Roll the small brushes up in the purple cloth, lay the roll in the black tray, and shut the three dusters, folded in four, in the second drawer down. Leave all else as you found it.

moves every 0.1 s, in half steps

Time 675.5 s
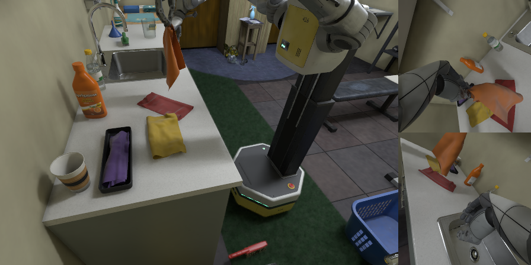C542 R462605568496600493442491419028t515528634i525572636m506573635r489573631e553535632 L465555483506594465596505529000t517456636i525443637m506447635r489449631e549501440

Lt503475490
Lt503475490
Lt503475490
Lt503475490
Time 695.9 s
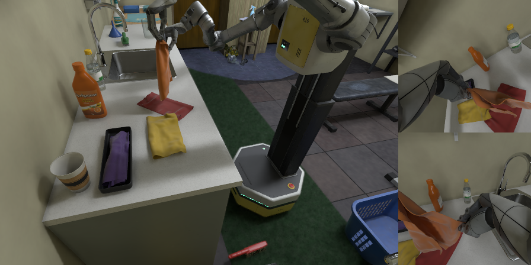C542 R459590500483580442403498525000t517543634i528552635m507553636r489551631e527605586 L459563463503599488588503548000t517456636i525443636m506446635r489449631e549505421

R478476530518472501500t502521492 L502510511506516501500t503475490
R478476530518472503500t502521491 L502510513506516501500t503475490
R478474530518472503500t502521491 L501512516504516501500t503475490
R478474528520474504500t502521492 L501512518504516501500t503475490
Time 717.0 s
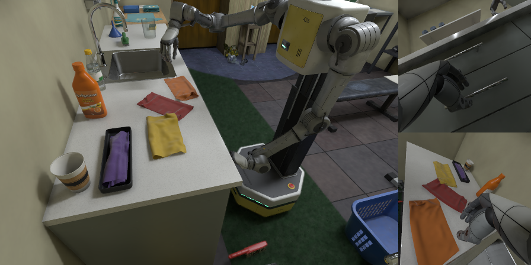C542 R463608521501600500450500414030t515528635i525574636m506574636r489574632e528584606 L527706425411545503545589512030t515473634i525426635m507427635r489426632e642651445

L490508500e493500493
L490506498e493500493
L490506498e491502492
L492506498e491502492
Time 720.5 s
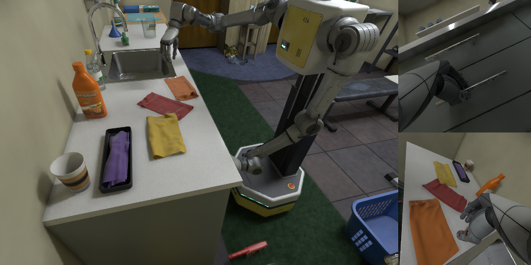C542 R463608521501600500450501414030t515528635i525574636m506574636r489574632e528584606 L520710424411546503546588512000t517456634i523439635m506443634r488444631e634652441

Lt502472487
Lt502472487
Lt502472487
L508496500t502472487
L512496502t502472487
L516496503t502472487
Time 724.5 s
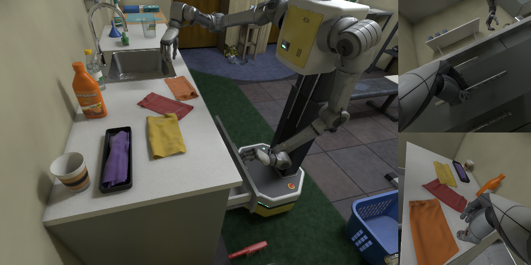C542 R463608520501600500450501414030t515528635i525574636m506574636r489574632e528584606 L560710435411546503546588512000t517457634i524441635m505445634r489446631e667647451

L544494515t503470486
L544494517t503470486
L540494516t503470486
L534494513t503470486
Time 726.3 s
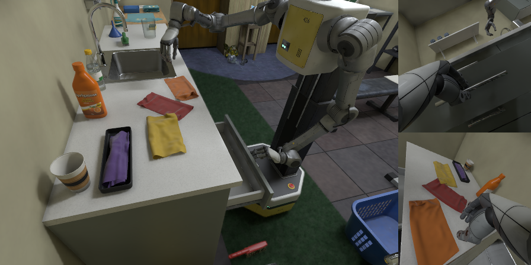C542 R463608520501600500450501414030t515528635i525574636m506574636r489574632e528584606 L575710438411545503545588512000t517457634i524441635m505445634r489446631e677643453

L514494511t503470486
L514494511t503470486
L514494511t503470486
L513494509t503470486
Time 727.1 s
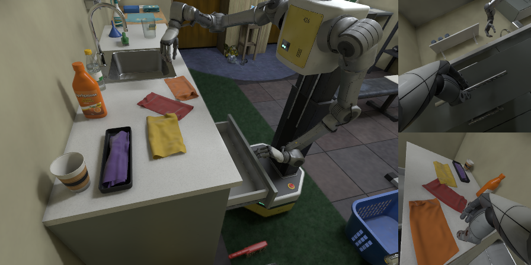C542 R463608520501600500450501414030t515528635i525574636m506574636r489574632e528584606 L580710440411545503545588512000t517457634i524441635m505445634r489446631e680641454

L514494511t503470486
L514494511t503470486
L514494511t503470486
L512494510t503470486
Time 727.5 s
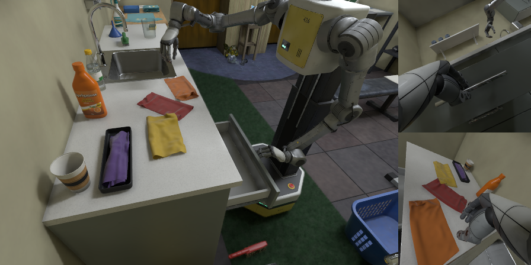C542 R463608520501600500450501414030t515528635i525574636m506574636r489574632e528584606 L582710440411546503545588512000t517457634i524441635m505445634r489446631e681641455

L512494510t503470486
L514494511t503470486
L514494511t503470486
L514494511t503470486
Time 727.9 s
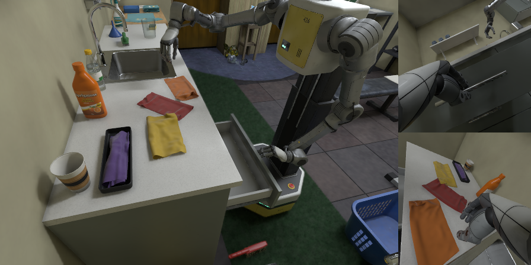C542 R463608520501600500450501414030t515528635i525574636m506574636r489574632e528584606 L585710441411545503545588512000t517458634i524441635m505445634r489446631e682640455

L514494511t503470486
L514494511t503470486
L514494511t503470486
L514494511t503470486
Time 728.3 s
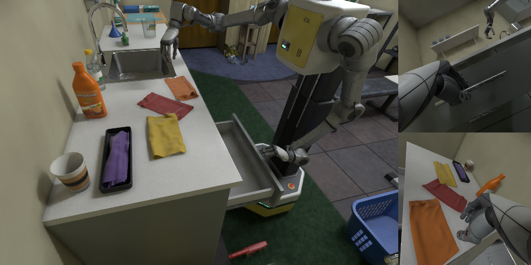C542 R463608520501600500450501414030t515528635i525574636m506574636r489574632e528584606 L587710442411546503545588512000t517457634i524441635m505445634r489446631e683639455

L514494511t503470486
L512494510t503470486
L508494510t503470486
Lt503470486
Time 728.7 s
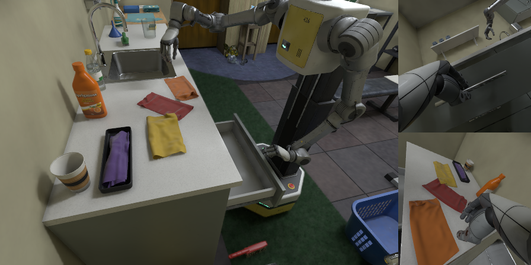C542 R463608520501600500450501414030t515528635i525574636m506574636r489574632e528584606 L589710442411545503545588512000t517457634i524441635m505445634r489446631e684639456

Lt503470486
Lt503470486
L502502500500500500500t503470486
Lt503470486
Lt503471486
Lt503472487
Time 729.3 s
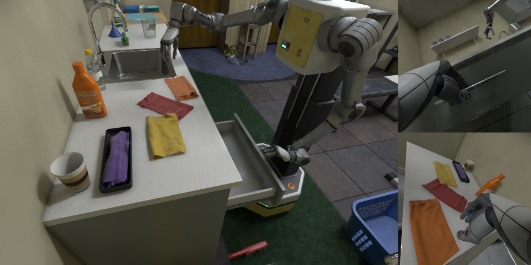C542 R463608521501600500450500414030t515528635i525574636m506574636r489574632e528584606 L589711442411546503546588512000t518456633i524441635m505445633r489446631e684639455

L502502498t503472487
Lt503473487i498516493
Lt503473488
Lt502474488
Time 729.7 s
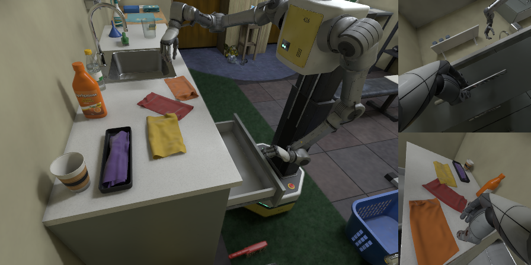C542 R463608521501600500450501414030t515528635i525574636m506574636r489574632e528584606 L589711442411546503546588512000t518454633i526441635m505446633r489447631e684639455

Lt502475488m500503498
L503496505t501488495i498507497m500501499r500501499
L504490509500502502500t500501500i499500500m500499500r500499500
L506488511i500499500
Lt500499499m500499500r500499500
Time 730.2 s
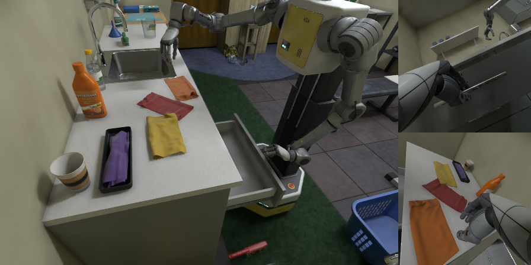C542 R463608520501600500450501414030t515528635i525574636m506574636r489574632e528584606 L589710443411545503545588512003t517461635i525440635m505444634r489446631e685638456

L503496505500500502500i500498500m500499500r500499500
Lt501496498i500498500m500499499r500498500
Lt500499498i500495500m500494500r500495500
Lt500504498i500491500m500489500r500492499
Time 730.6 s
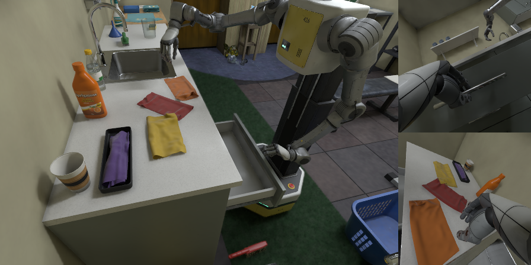C542 R463608521501600500450501414030t515528635i525574636m506574636r489574632e528584606 L589709443411545503545589512009t516464634i525436635m505440633r489442631e685638456

Lt499508499i500489500m501485501r500488500
Lt498510500m501489502
Lt499507501r500489501
Lt499503501
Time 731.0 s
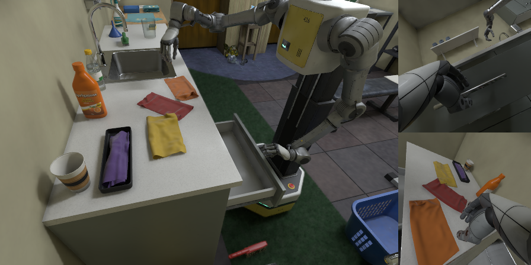C542 R463608521501600500450500414030t515528635i525574636m506574636r489574632e528584606 L589709443411545503545589512030t515473634i525427635m506427635r489428631e685638456

Lt500500501m500499500
Lt500499500
hold
R505502497500496502500 L513500496
R509506494500488502500t500501500i500499500m500499500r500499500 L528494491
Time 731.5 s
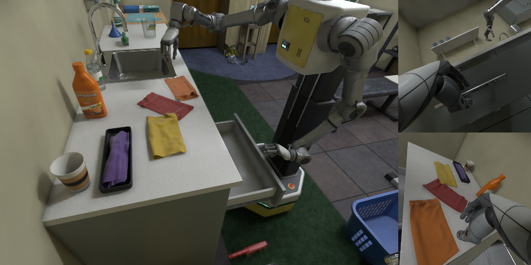C542 R463608520500600500451500413030t515528635i525574636m506574636r489574632e528585606 L590709443411545503545589512030t515473634i525427635m506426635r489426631e686638456

R516510491500480500500t500497500i500503500m500503500r500503500 L546484484500500498500e547474489
R520514490500472500500 L555474478500502498500e567464470
R521516488500470502500 L553462469498506491500e584450453
R519518487500472500500 L536448462492512480500e591436450
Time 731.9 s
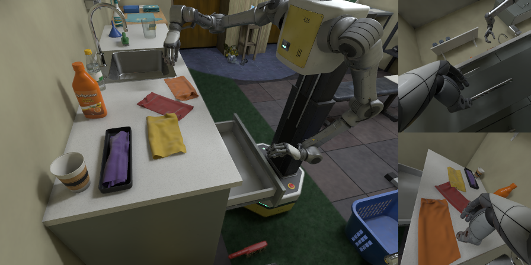C542 R466611518499600500469500405035t514525635i525577636m506577636r489577632e528585606 L600702438413550505550586509030t515473634i525427635m506426635r489426631e698631450

R517518487500472500500 L520436457489516473500e589426452
R515520487500474500500 L513430454489516471500
R514522489500474500500 L507428452489516471500
R514520489500474500500 L503428452489518473500
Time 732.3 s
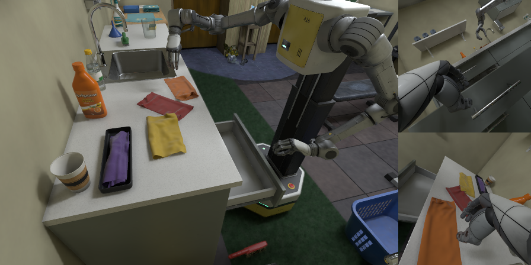C542 R469615516499600500488500401036t514525635i525577636m506577636r489577632e527586604 L603688429427568510568573495030t515473634i525427635m506426635r489426631e714617439

R514520490500474500500 L495432452489518473500
R512520490500476500500 L485436450489518473500
R512520492500478500500 L471442452488520475500
R512520492500482500500 L460448454488522477500
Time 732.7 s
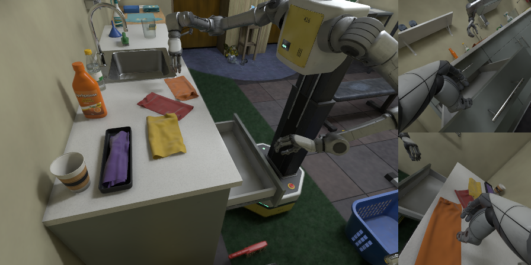C542 R471619514499600500505500400036t514525635i525577636m506577636r489577632e526588601 L599676419444582514579558479030t515473634i525427635m506426635r489426631e719606416

R509522494498482500500 L452454454488524477500
R509522494498482500500 L450454454490524476500
R509522494500482498500 L448454453490524476500
R511522496500484500500 L447454455490524476500
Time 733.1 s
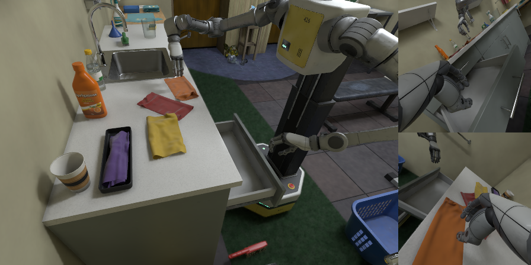C542 R473624512500600499518499402036t514525635i525577636m506577636r489577632e525590599 L589666409462591515583541461030t515473634i525427635m506426635r489426631e705594380

R509522496500484500500 L445454459490524476500
R509522498498482500500 L444454465490524476500
R507522497498484500500 L441452470490522480500
R506524499500490500500 L437448476491518484500
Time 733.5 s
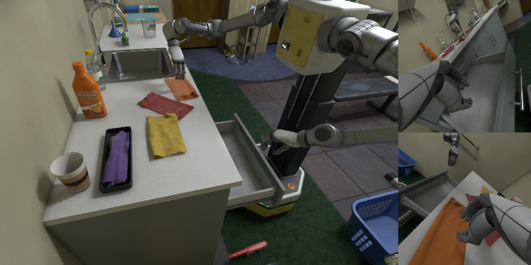C542 R474628511500600498529498404036t514525635i525577636m506577636r489577632e525591596 L577657402480597513580524446030t515473634i525427635m506426635r489426631e676572352

R506522501500494500500 L442452483492514490500
R506518501500494500500 L449456490493512493500
R506516501500494500500 L454462495495510495500
R504516499500496500500 L454464497495510495500e428438484
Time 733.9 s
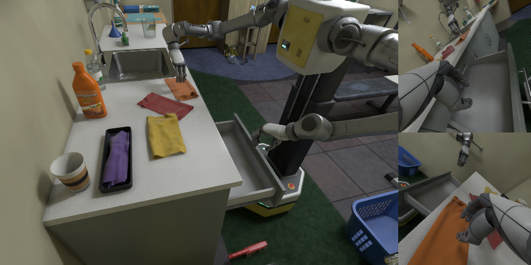C542 R475632511500600498533498406036t514525635i525577636m506577636r489577632e525593595 L566648400487599510577517438030t515473634i525427635m506426635r489426631e656556344

R504518499500496500500 L456466498495510495500
R502516500500496500500 L458466498495510495500
R502516502500496500500 L452462497495510495500e435446498
R504518501500496500500 L445458498493512493500e435450500
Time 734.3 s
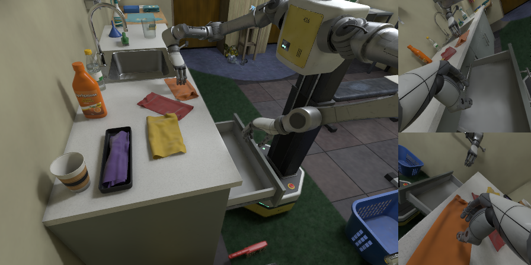C542 R475635511500600498536498407036t514525635i525577636m506577636r489577632e525594594 L557641398491599508573512432030t515473634i525427635m506426635r489426631e642545342

R504520499500494500500 L445456500493512493500
R504518501 L451460503493512493500
R502514500500496502500 L461468503495508495500
L479482502496504497500
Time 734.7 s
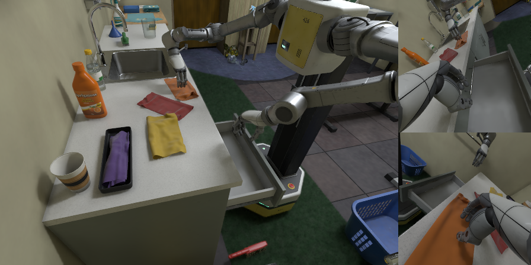C542 R475639511500600498539498408036t514525635i525577636m506577636r489577632e525596593 L547633398496600504568506427030t515473634i525427635m506426635r489426631e632538343

R504504501
hold
hold
hold
hold
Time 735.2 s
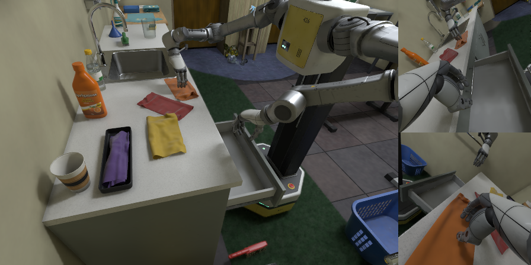C542 R476639511500600498539499408036t514525635i525577636m506577636r489577632e525596593 L547633398496600504568506427030t515473634i525427635m506426635r489426631e631538343

R500502502 L501502504
R499502504 L503500507
hold
hold
L502502502
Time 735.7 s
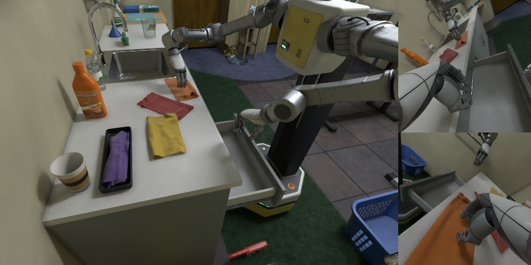C542 R475639511500600498539499408036t514525635i525577636m506577636r489577632e525596593 L547633398496600504568506427030t515473634i525427635m506426635r489426631e631538343

hold
R502504500
R502508500
R504514501500500498500
R504516501
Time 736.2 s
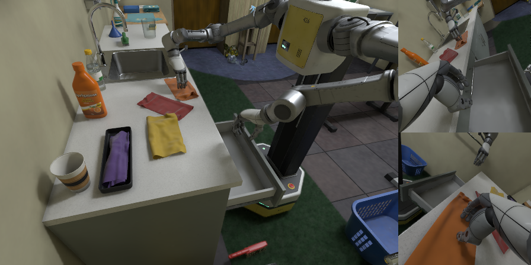C542 R476641511501600499539498408036t514525635i525577636m506577636r489577632e525597593 L547633398496600504568506427030t515473634i525427635m506426635r489426631e631538343

R504514503
R502508502
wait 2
L502502502
R502502502
R502506502
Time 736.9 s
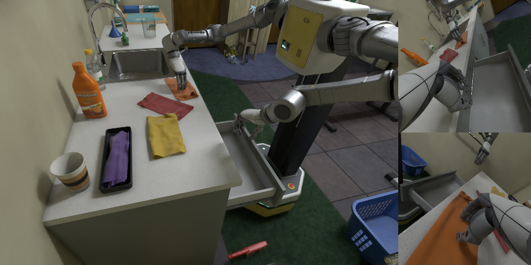C542 R476642511501600499539498408036t514525635i525577636m506577636r489577632e526597593 L547633398496600504568506427030t515473634i525427635m506426635r489426631e631538343

R502508502
R502508500
R502510500
hold
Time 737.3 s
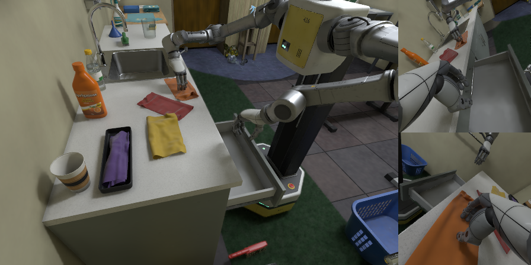C542 R476643511500600499539499408036t514525634i525577636m506577636r489577632e526598592 L547633398496600504568506427030t515473634i525427635m506426635r489426631e631538343

hold
hold
Rt501503500i500497500m500498500r500498500
R502508502i500498500m500499500r500494500
Rt501510498i499494499m500497499r500493500
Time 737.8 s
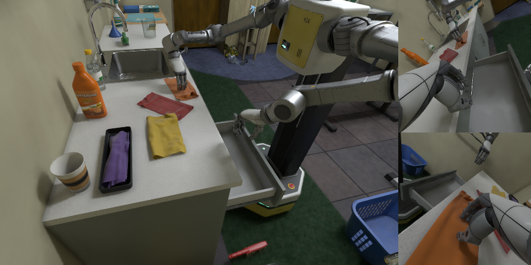C542 R475643511500600499539499408033t514526634i525575636m506575635r489574632e526598592 L547633398496600504568506427030t515473634i525427635m506426635r489426631e631538343

Rt502518496i499491498m500495499
R504506501t502521494i499489497m500494498r500497500
Rt501515496i499491498m500495499r500498500
R504506503498502500500t500508497i499494498m500496499r500497500
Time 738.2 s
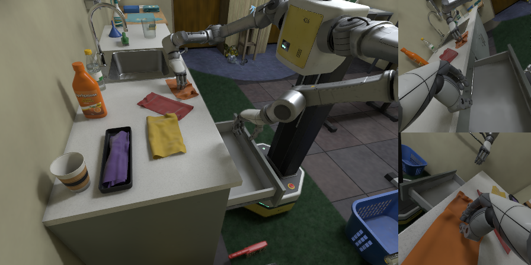C542 R476643511501600499539498408004t518546629i524563633m506569633r489569632e526598592 L547633398496600504568506427030t515473634i525427635m506426635r489426631e631538343

Rt499504499i500496499m500497500r500497500
R502506502500500500500t499504499i500496499m500497500r500497500
Rt499504499
R500508502t499502500i500497500r500498500
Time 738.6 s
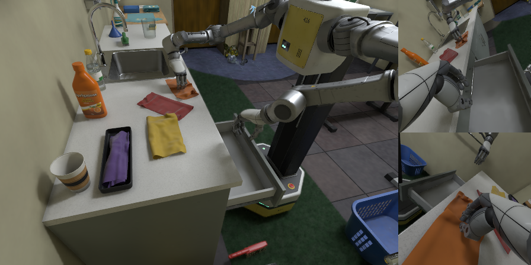C542 R476644511501600498539498408001t518547630i524563633m506565633r489565632e526598592 L547633398496600504568506427030t515473634i525427635m506426635r489426631e631538343

Rt498498501i500499500m500500501r500498500
Rt498496502i500500501m500501501r500498500
Rt498494502i500501501m500501501r500498500
Rt498497502
Rt499504499i500497499m500499500
Rt500511496i499494498m500497499
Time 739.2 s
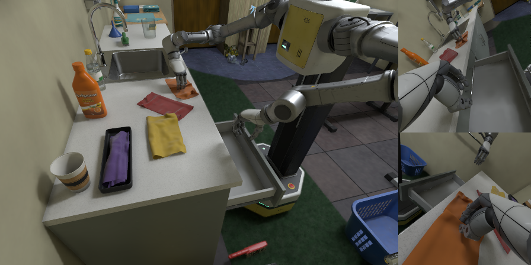C542 R476643511501600498539498408004t518544632i524562634m506565634r489563632e526598592 L547633398496600504568506427030t515473634i525427635m506426635r489426631e631538343

R502508502t500511496r500499500
Rt500509497m500497500
Rt500509497i499494498
Rt500509497r500499500
R502508502t500509496i499493498r500498500
Rt500509496m500498499
Rt500510496
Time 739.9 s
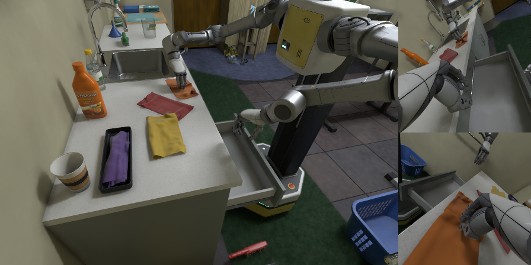C542 R476643511501600498539498408000t518546631i524562634m507562634r489560632e526598592 L547633398496600504568506427030t515473634i525427635m506426635r489426631e631538343

Rt500510497m500498500
Rt500510496i500493498
Rt500510496i499492498
R502502502t500511496m500497499r500499500
R502498502t500511496
R502494502t500511496i499491497
R502480502t500512495r500499500
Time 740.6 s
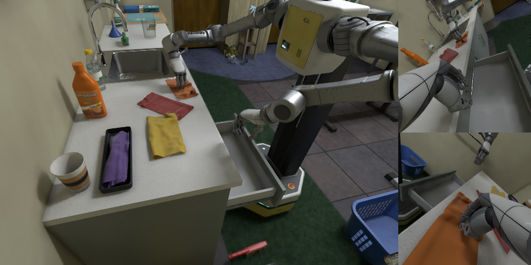C542 R476643511501600498539498408000t518546632i524561634m507561634r489559632e526598593 L547633398496600504568505427030t515473634i525427635m506426635r489426631e631538343

R502468502t500512495
R504462503t500512495
R504464503t500512495m500498499
R502464502t500512495
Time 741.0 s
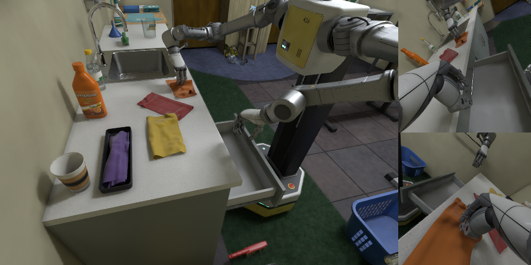C542 R476635511501600498539498408000t518546632i524561634m507560633r489559632e525595594 L547633398496600504568506427030t515473634i525427635m506426635r489426631e631538343

R500464500t500512495
R500462500t500512495
R502464500t500512495
R502464500t500512495
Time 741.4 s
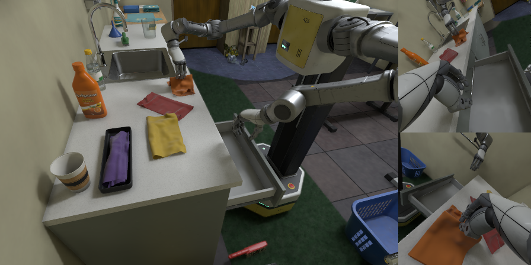C542 R476627511501600498539498408000t518547632i524561634m507560633r489559632e523591594 L547633398496600504568506427030t515473634i525427635m506426635r489426631e631538343

R502464500t500512495
R502464502t500512495
R504464503t500512495
R502462500t500512495
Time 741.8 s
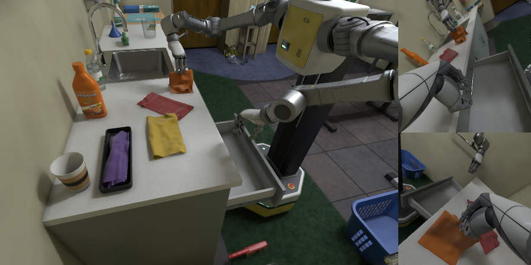C542 R476620511501600498539498408000t518547632i524561634m507560633r489559632e522588595 L547633398496600504568506427030t515473634i525427635m506426635r489426631e631538343

R502464500t500512495
R502464500t500512495
R502464500t500512496
R502462500t500512496
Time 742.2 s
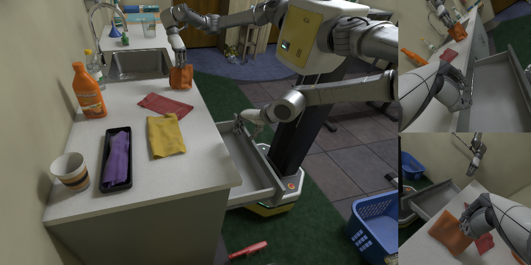C542 R476612511501600498539498408000t518547632i524561635m507560633r489559632e520584595 L547633398496600504568506427030t515473634i525427635m506426635r489426631e631538343

R502464502t501512495i499490497r500499500
R504472503t501512495m499497500
R504480501t501512495
R502490500t501512495i499489496m500496499r500499500
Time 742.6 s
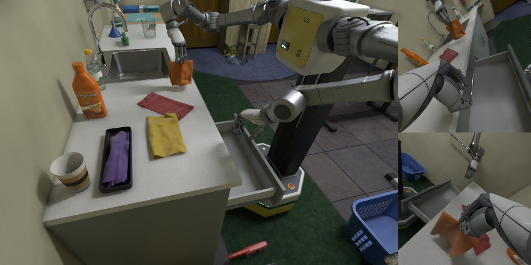C542 R476605511501600498539498408000t518547632i525561635m506560634r489558632e519581595 L547633398496600504568506427030t515473634i525427635m506426635r489426631e631538343

Rt501513495
Rt501513495i498489496r500499500
Rt501513495
Rt501513495r500499500
